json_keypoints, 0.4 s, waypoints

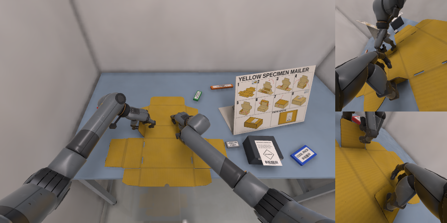R 605 -57 792, 11 5 -99, 90 42 12, 25, tips 17 18 107, 27 75 109, 6 44 75, -13 41 67. L 581 116 829, 2 -12 -99, -17 98 -12, 26, tips 18 -17 108, 27 -75 109, 6 -44 75, -13 -40 67. Base. Head 0 50. Camera 126 0 1493, 64 0 -77, 0 -100 0
{"right": {"points": [591.8, -62.5, 911.2, 584.5, -66.3, 789.4, 625.4, -47.4, 794.8], "thumb": [17.4, 17.8, 107.4], "index": [26.5, 75.0, 109.1], "middle": [5.6, 44.3, 74.7], "ring": [-13.1, 40.6, 66.7]}, "left": {"points": [578.5, 130.0, 948.1, 577.0, 138.3, 826.3, 584.9, 93.4, 831.7], "thumb": [17.6, -16.9, 108.1], "index": [26.5, -74.8, 109.1], "middle": [5.6, -43.9, 74.8], "ring": [-13.1, -40.1, 66.7]}, "base": [0.0, 0.0, 0.000], "head": [0.001, 0.872]}

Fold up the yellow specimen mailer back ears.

{"right": {"points": [591.2, -62.9, 906.3, 582.9, -67.3, 784.4, 625.5, -47.6, 790.0], "thumb": [17.4, 15.8, 109.4], "index": [26.5, 74.7, 109.3], "middle": [5.6, 44.2, 75.5], "ring": [-13.2, 40.6, 67.1]}, "left": {"points": [585.4, 90.3, 945.9, 580.8, 95.7, 823.9, 609.8, 61.2, 829.8], "thumb": [17.8, -17.3, 107.9], "index": [26.7, -75.5, 109.2], "middle": [5.6, -43.9, 75.2], "ring": [-13.1, -39.8, 66.1]}}
